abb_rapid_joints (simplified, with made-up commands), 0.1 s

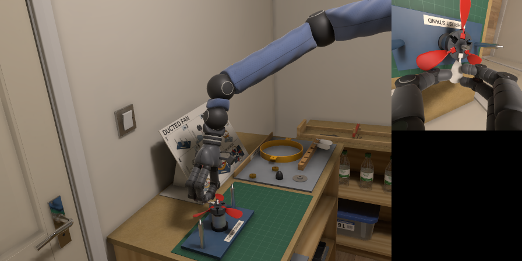R joints 76 38 -98 91 -50 3 57, 813 -86 90, 6 45 -89, 10 88 46, 15, tips 0 -21 159, 15 17 160, -15 17 160. Torso joints 921. Base. Camera 359 820 705, 42 -84 -35, -91 -41 -10
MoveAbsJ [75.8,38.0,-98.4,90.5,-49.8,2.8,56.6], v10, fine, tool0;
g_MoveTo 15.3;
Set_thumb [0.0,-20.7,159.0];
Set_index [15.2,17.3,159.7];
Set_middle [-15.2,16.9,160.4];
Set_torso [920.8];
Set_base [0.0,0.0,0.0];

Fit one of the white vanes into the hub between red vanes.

MoveAbsJ [75.9,38.6,-99.2,91.2,-47.9,2.5,56.4], v40, fine, tool0;
g_MoveTo 0.7;
Set_thumb [0.0,-17.6,157.5];
Set_index [15.2,14.8,158.8];
Set_middle [-15.2,15.0,159.3];
